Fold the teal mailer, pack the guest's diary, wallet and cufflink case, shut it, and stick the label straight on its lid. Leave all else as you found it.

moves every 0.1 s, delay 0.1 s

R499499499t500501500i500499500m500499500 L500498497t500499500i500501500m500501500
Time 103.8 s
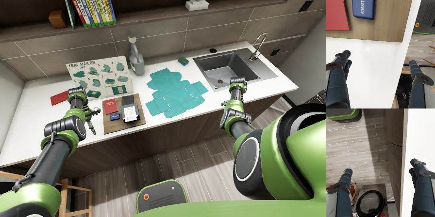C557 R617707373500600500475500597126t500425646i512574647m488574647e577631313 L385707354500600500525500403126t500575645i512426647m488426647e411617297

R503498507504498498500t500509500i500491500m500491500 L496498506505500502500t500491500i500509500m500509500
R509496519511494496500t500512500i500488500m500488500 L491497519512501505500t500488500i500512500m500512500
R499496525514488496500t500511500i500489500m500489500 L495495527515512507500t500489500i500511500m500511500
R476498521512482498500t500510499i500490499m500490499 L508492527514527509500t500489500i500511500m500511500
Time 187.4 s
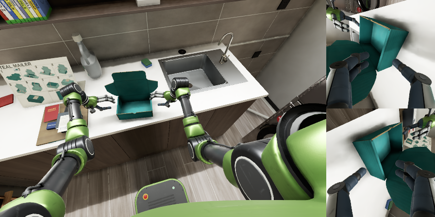C557 R489684382420558515443418510066t500458646i512542647m488541647e542650291 L416683375577557527446582481053t500535645i512466647m488465647e417633284

R506499497500499500500 L505499494 B503509496
R507499498 L507498495500499500500 B503510495
R507500498500499501500 L507499494500498500500 B504510495
R507499497500498501500 L508499493 B505511494
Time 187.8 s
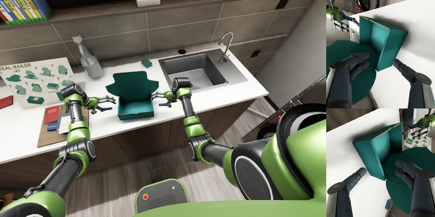C557 R491683381419558514443418510066t500458646i512542647m488541647e543650291 L418683374577557528446582480053t500535645i512466647m488465647e419636282

R507500497 L508500493 B505512494
R508499498500498500500 L509499494500499500500 B504513494
R508499497 L509500493500498500500 B505514494
R509499497500498500500 L509499492 B505515493
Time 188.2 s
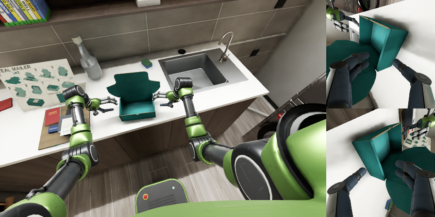C557 R493684381419557512444418509066t500458646i512542647m488541647e543650291 L420683372576558529446582479053t500535645i512466647m488465647e420638279

R509499497 L510499492501498500500 B505515492
R510500498500498500500 L510499492 B505515492
R510499497 L511499492500498500500 B506516492
R511500497500498500500 L512499492500498500500 B506516492
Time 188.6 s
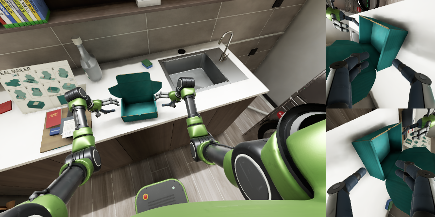C557 R497683380418557510443418507066t500458646i512542647m488541647e545650291 L424683370575557532447582478053t500535645i512466647m488465647e423641276

R510499498500498500500 L511499493500498500500 B506516492
R510499498500498500500 L511500492500498500500 B506516492
R511499498500498500500 L511499492 B506517492
R511499497500498499500 L512499492500498500500 B506517492
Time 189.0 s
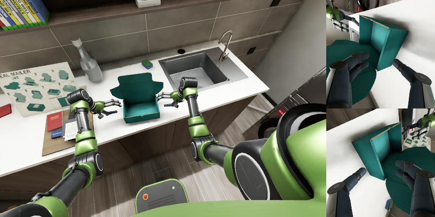C557 R500683379418557509443418506066t500458646i512542647m488541647e545650291 L427683368575558533447582477053t500535645i512466647m488465647e425644272

R511499497500498499500 L512499492500498499500 B506517492
R510499497501498500500 L512499492500498499500 B506517492
R510499498501498500500 L512500492500498500500 B506517492
R510499498500498500500 L511499493500498500500 B506516492
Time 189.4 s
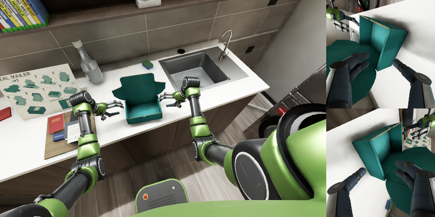C557 R504683379418557507443418505066t500458646i512542647m488541647e547650291 L431683365574557535448582475053t500535645i512466647m488465647e428646269

R510499498500498500500 L511499493 B506515492
R510499498500498500500 L511500493500498500500 B505515492
R510500498 L511499493 B505515492
R509499498500498500500 L511499493500498500500 B505514493
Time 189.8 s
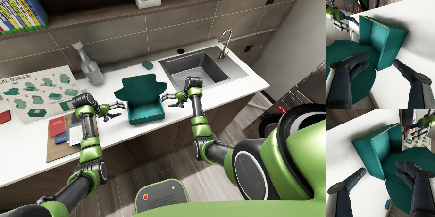C557 R507683378418557505443418503066t500458646i512542647m488541647e548650291 L435683363573558537449582474053t500535645i512466647m488465647e430648265

R509499498 L510499493 B505513494
R508499499500498500500 L509500495 B505513494
R508500498 L509499495500499500500 B505513494
R507500498 L508499495 B504511494
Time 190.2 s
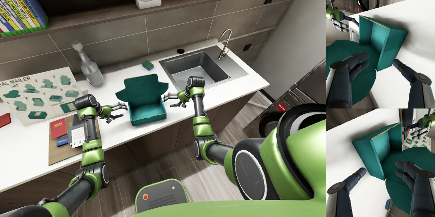C557 R510683378418557503443418502066t500458646i512542647m488541647e549650291 L438683361572558538449582473053t500535645i512466647m488465647e432650263

R506500498500499500500 L507499495500498500500 B503510495
R506499498 L507499495 B503509495
R506498498500499500500 L507499496 B503509496
R505499499500499500500 L506500496 B503507496
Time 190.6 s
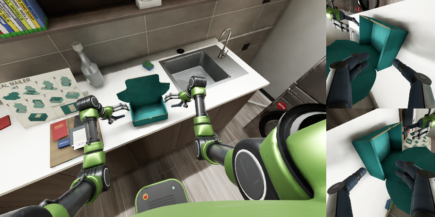C557 R512684378418557502443418502066t500458646i512542647m488541647e549650291 L440683360572558539449582472053t500535645i512466647m488465647e433651261

R504499500 L504500497 B502506497
R504500499500499500500 L504499497500499500500 B502505498
B501504498
R503499498 L503499498 B501503499
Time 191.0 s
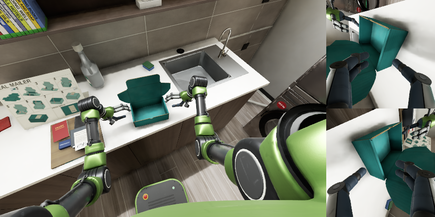C557 R513683378418557501443418501066t500458646i512542647m488541647e549650291 L442683359571558539450582472053t500535645i512466647m488465647e433651259

hold
R501499499
hold
hold
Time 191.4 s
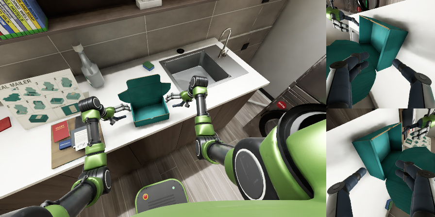C557 R514683378418557501443418501066t500458646i512542647m488541647e550650292 L443683359571558540450582471053t500535645i512466647m488465647e434652259

L480498499498500505500t500506500i500494500m500494500
L459497498495500511500t500514500i500485500m500486500
L441496498493500515500t500522500i500478500m500478500
L435497496492500516500t500525500i500476500m500476500
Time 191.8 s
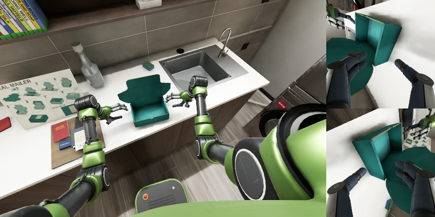C557 R514683378418557501443418501066t500458646i512542647m488541647e549650292 L434683359567564538444577469070t500544645i512457647m488457647e432651261

R500499499 L434497495492499516500i500482499m500482499
L434498492492499517500m500490499
L435499490492499517500
L435500488492500517500i500498500
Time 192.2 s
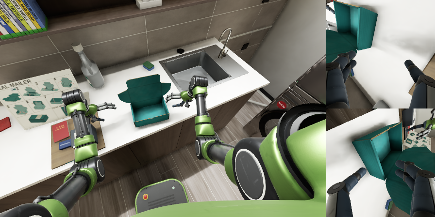C557 R514683378418557501443418501066t500458646i512542647m488541647e550650291 L414683358555577533432564463111t500565645i512437647m488437647e426647267

L435501487493500516500
L435503485493500516500
L435504483493499516500
L437505481493499516500
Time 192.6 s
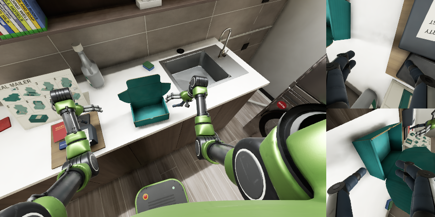C557 R514683378418557501443418501066t500458646i512542647m488541647e549650292 L388684353537590525421544458113t500566645i512435646m488435647e420644271

L437506480493499515500
L438507479493500515500
L438507480493500515500
L438508480493500515500
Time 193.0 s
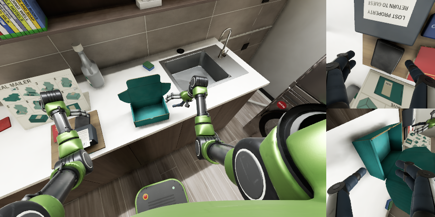C557 R514683378418557501443418501066t500458646i512542647m488541647e550650292 L366686347520596517415526455113t500566645i512435646m488435647e415641272

L439508481493500514500
L443507482494500514500
L449506484495499512500
L458504486496499510500
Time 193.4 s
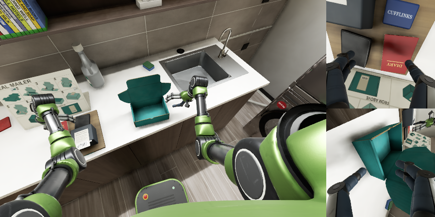C557 R514683378418557501443418501066t500458646i512542647m488541647e550650292 L347689342506599510412510453113t500566645i512435646m488435647e409638274

L473502491497500507500
hold
hold
hold
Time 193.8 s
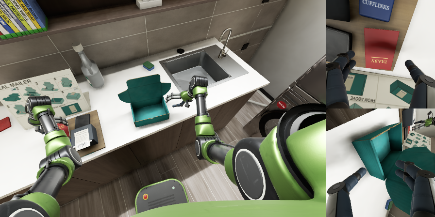C557 R514683378418557501443418501066t500458646i512542647m488541647e550650292 L335690338497600506412500453113t500566645i512435646m488435647e406636274

L501499499
L501501499
L502511500
L503522501
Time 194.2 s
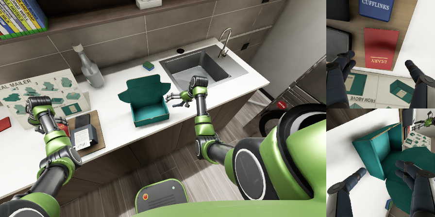C557 R514683378418557501443418501066t500458646i512542647m488541647e550650291 L335691338497600506412500453113t500566645i512435646m488435647e406636274

L504526501
L503523500
L502519499
L501516499
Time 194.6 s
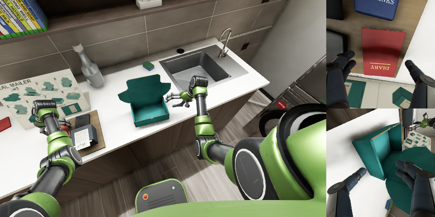C557 R514683378418557501443418501066t500458646i512542647m488541647e550650291 L336699339497600506412500453113t500566645i512435646m488435647e406636275

L501510499
hold
L500500499
hold
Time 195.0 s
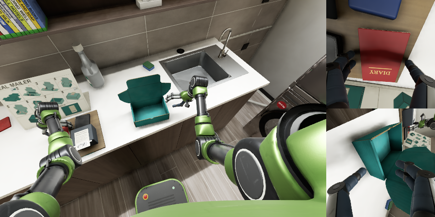C557 R514683378418557501443418501066t500458646i512542647m488541647e550650292 L336703339497600506412500453114t500566645i512435646m488435647e405635275

hold
Lt500495500i500505500m500504500
Lm500505500
Lt500495500i500506500m500505500
Lt500495500i500506500m500505500
Lt500495500i500506500m500505500
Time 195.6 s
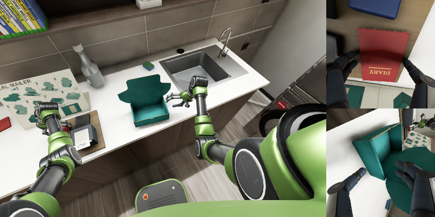C557 R514683378418557501443418501066t500458646i512542647m488541647e550650292 L336703339497600506412500453105t500561645i512438646m488440647e405635275

Lt500495500i500506500m500505500
Lt500495500i500507500m500505500
Lt500495500i500507501m500505500
Lt500495500i500507501m500505500
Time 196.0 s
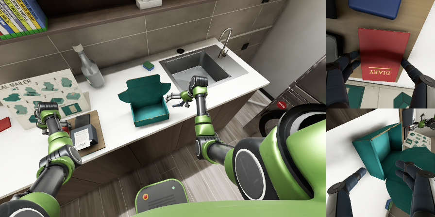C557 R514683378418557501443418501066t500458646i512542647m488541647e550650292 L336703339497600506412500453095t500556645i512443646m488445646e405635275

Lt500499500i500507501m500506500
Lm500501500
Lt500501500
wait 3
Lt500495500i500503500m500504500
Lt500489501i500508501m500508501
Lt500484500i500512500m500513500
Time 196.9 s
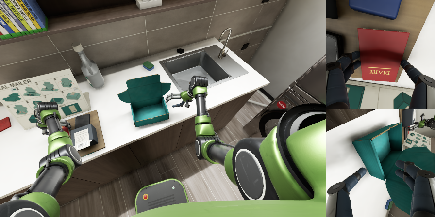C557 R514683378418557501443418501066t500458646i512542647m488541647e550650292 L336703339497600506412500453089t500554645i512447646m488448646e405635275

Lt500485500i500514501
Lt500485499i500515500m500515500
Lm500516500
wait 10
L501497499
L500494499
L500489499
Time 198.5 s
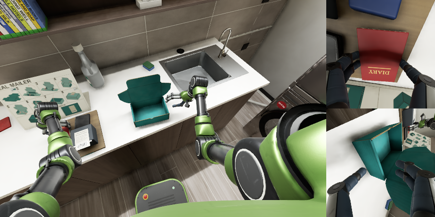C557 R514683378418557501443418501066t500458646i512542647m488541647e550650292 L336703339497600506412500453085t500550645i512448646m488449646e405635275

L501484499501500500500
L501480499503500499500
L502475498506500498500
L506467494516501496500
